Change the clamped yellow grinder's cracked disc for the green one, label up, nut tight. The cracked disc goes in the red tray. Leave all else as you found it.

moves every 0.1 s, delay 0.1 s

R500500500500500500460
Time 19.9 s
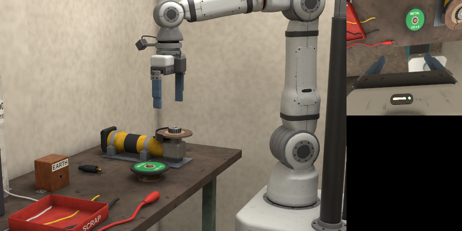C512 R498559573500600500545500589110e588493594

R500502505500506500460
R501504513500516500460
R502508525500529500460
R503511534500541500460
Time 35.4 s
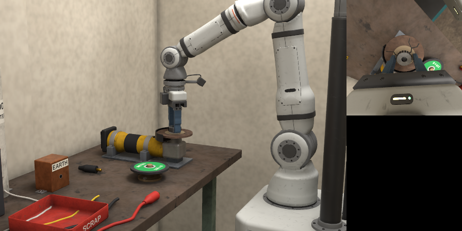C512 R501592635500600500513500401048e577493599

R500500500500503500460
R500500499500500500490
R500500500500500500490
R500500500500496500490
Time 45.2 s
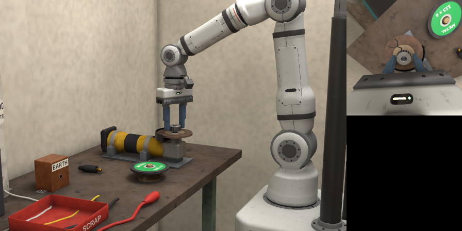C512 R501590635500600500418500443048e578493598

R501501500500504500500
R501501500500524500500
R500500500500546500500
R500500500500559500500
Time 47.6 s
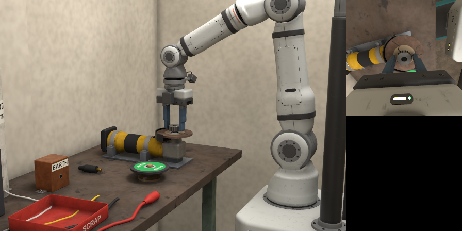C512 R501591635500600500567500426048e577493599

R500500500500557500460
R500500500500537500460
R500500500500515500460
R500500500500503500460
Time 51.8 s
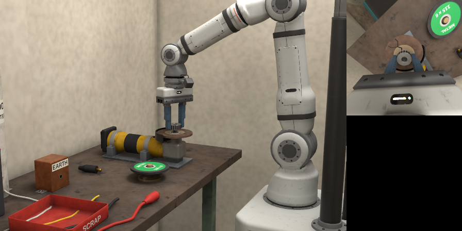C512 R501589635500600500417500444039e578493598

R500494500
R501493500
R502488501500503500500
R504483505500509500500
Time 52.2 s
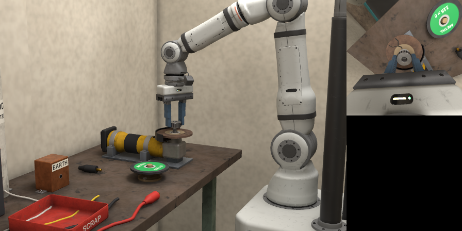C512 R501586635500600500417500445039e579493598

R511487514500524500500
R519496523500539500500
R523502528500548500500
R525502529500551500500
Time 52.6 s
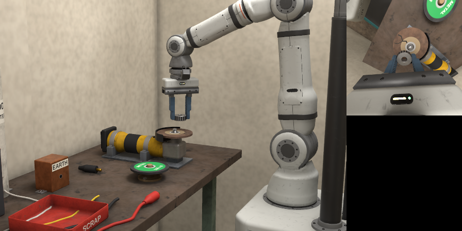C512 R507584643500600500401500490039e582493597

R525503529500552499500
R524504529500553499500
R522510527501553499500
R520517524501552500500
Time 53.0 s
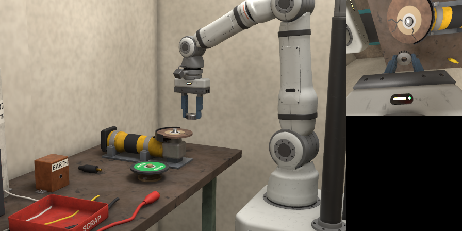C512 R517586655500600499420500560039e582493598

R516528519501552500500
R511538514500552500500
R507547508500550500500
R504551505500545500500
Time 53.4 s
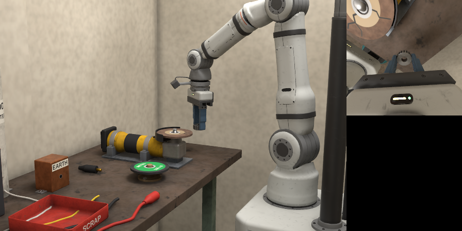C512 R522601662500600500481500598039e577494604

R502545502500536500500
R501536501500526500500
R501524500500514500500
R501515500500505500500
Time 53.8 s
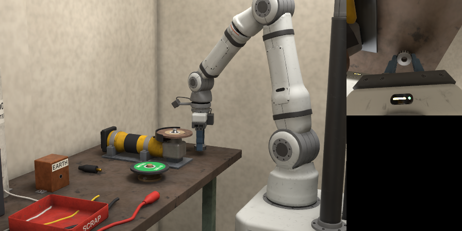C512 R523617662500600500520500598039e570496612

R500507500
hold
R500500500
hold
R500500500500500500513
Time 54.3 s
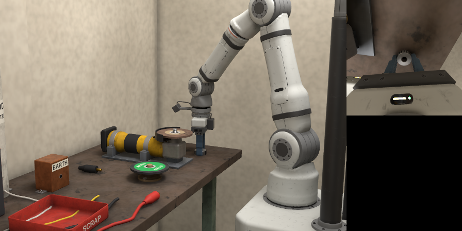C512 R523618662500600500520500598039e570496613

hold
hold
hold
hold
hold
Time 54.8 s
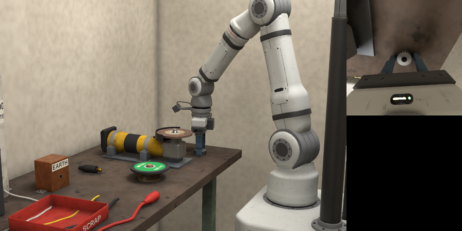C512 R523619662500600500520500598052e570496613

R500498500
R500490500
R500479500501500500500
R499464498505500499500
R498453496510500498476
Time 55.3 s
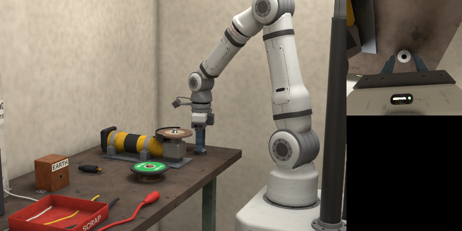C512 R523611662500600502520498598052e574495608

R496445493514499498500
R494444490518498497500
R490449482523498496500
R486457473528498495500
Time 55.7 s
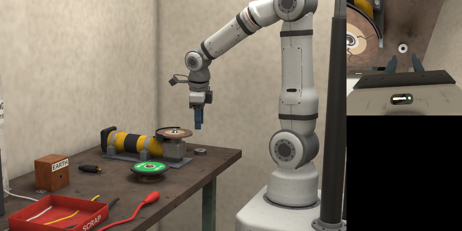C512 R520588658504596527518472594032e588493594

R482473465531498495500
R480486460532498495500
R477496457533498495500
R476500454534498495500
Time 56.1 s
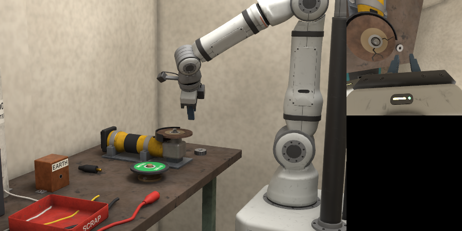C512 R513580641509574567512432573028e589493594

R475502452535498495500
R475503452535498494500
R476507454535498494500
R479514459534498494500
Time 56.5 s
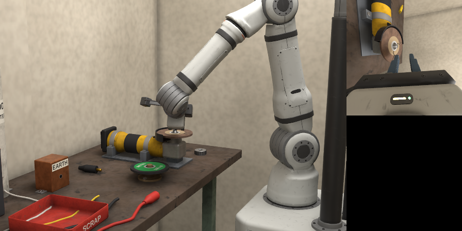C512 R503581622509532594505405531028e561497586

R486524475527498496500
R494531493519499497500
R500527510510500498500
R502519518505500498500
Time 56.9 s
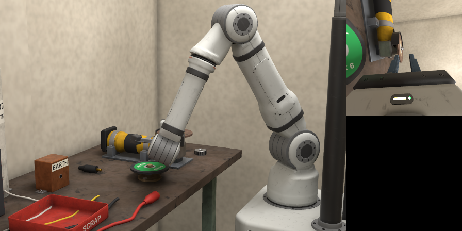C512 R499592616508502600501400502028e536509574

R503508521
R503503520
R502500513
R501500506500500500500
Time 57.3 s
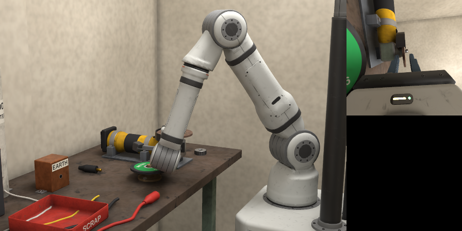C512 R500594624508500600500400500028e534510578

hold
hold
R501500500500500500472
hold
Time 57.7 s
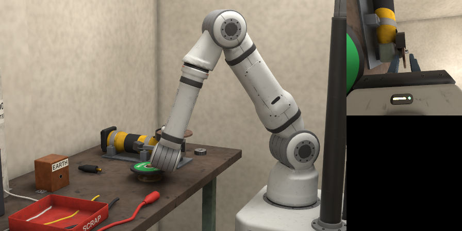C512 R500594624508500600500400500028e534510578

hold
hold
hold
hold
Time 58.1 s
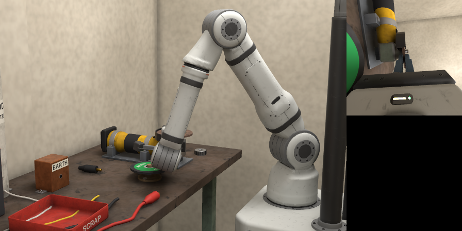C512 R500594624508500600500400500006e534510578

R500499500
R500494500
R500487500
R500481500
R500477499
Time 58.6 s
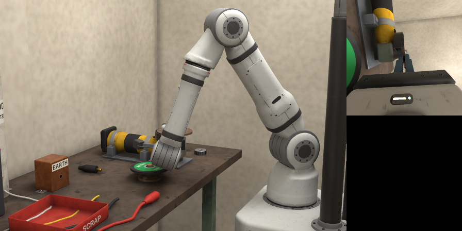C512 R500591624508500600500400500006e538507579

R494476490499499500500
R487476478497497499500
R479482463494495498500
R474489454492493498500
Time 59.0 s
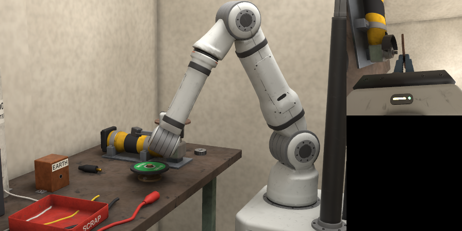C512 R497581618505504600499400504006e546503578

R470495450491493498500
R469496449491493498500
R469497449491493498500
R470497449491492498500
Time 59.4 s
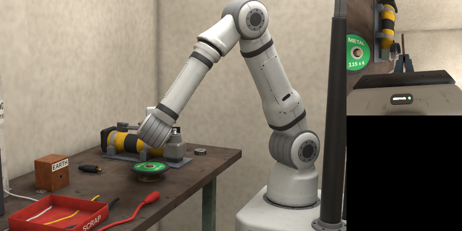C512 R485579597496517598495402517006e546504571

R469497449491492498500
R469497449490492498500
R469498449490492498500
R469499450490492498500
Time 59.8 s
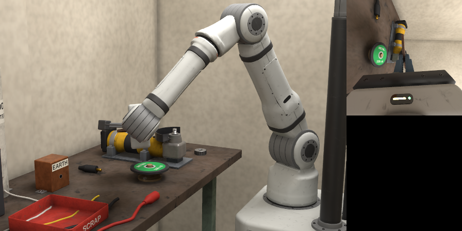C512 R473578576486531594489405530006e544507564

R469500451490491498500
R468500451490491498500
R469501451489491498500
R468502450489491497500
